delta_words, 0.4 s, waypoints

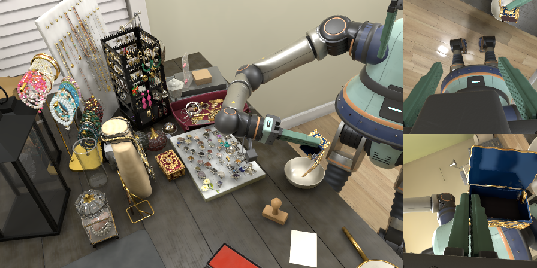R 243 631 671, 96 20 -20, -9 89 44, 2. L 386 383 644, 0 100 0, -79 0 61, 80. Camera 775, -5 65 75, 100 7 0

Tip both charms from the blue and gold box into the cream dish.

R left 13 down 5 near 11 tipaway 8 tipright 11 close 2 L right 0
